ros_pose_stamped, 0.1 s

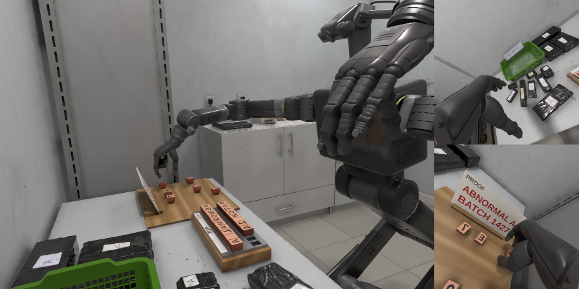R 604 -383 83, 0 0 -100, 100 -5 0, 23, tips 15 21 124, 15 73 125, 6 44 74, -10 40 66, -21 39 59. L 497 397 336, 0 0 -100, -100 0 0, 96, tips 15 12 123, 21 -106 124, 4 -106 125, -13 -107 122, -28 -104 102. Base. Camera 808 664 415, -36 -91 -21, -92 38 -5
right_pose: {position: {x: 0.6036, y: -0.3832, z: 0.0831}, orientation: {x: -0.724, y: -0.690, z: -0.001, w: 0.000}}
right_gripper: {position: 0.0228}
right_thumb: {thumb_x: 0.0151, thumb_y: 0.0207, thumb_z: 0.1241}
right_index: {index_x: 0.0154, index_y: 0.0735, index_z: 0.1252}
right_middle: {middle_x: 0.0063, middle_y: 0.0435, middle_z: 0.0740}
right_ring: {ring_x: -0.0096, ring_y: 0.0403, ring_z: 0.0656}
right_little: {little_x: -0.0214, little_y: 0.0386, little_z: 0.0592}
left_pose: {position: {x: 0.4975, y: 0.3973, z: 0.3361}, orientation: {x: 0.707, y: -0.707, z: -0.001, w: 0.001}}
left_gripper: {position: 0.0960}
left_thumb: {thumb_x: 0.0151, thumb_y: 0.0120, thumb_z: 0.1231}
left_index: {index_x: 0.0211, index_y: -0.1057, index_z: 0.1242}
left_middle: {middle_x: 0.0040, middle_y: -0.1062, middle_z: 0.1253}
left_ring: {ring_x: -0.0125, ring_y: -0.1069, ring_z: 0.1216}
left_little: {little_x: -0.0281, little_y: -0.1044, little_z: 0.1022}
base: {forward: 0.0000, left: 0.0000, turn_left: 0.000}

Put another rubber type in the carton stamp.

right_pose: {position: {x: 0.6121, y: -0.4246, z: 0.0669}, orientation: {x: -0.725, y: -0.689, z: -0.001, w: -0.001}}
right_gripper: {position: 0.0233}
right_thumb: {thumb_x: 0.0152, thumb_y: 0.0206, thumb_z: 0.1241}
right_index: {index_x: 0.0154, index_y: 0.0734, index_z: 0.1252}
right_middle: {middle_x: 0.0062, middle_y: 0.0436, middle_z: 0.0737}
right_ring: {ring_x: -0.0103, ring_y: 0.0400, ring_z: 0.0654}
right_little: {little_x: -0.0213, little_y: 0.0386, little_z: 0.0592}
left_pose: {position: {x: 0.4974, y: 0.3972, z: 0.3361}, orientation: {x: 0.707, y: -0.707, z: -0.001, w: 0.001}}
base: {forward: -0.0001, left: -0.0001, turn_left: 0.000}
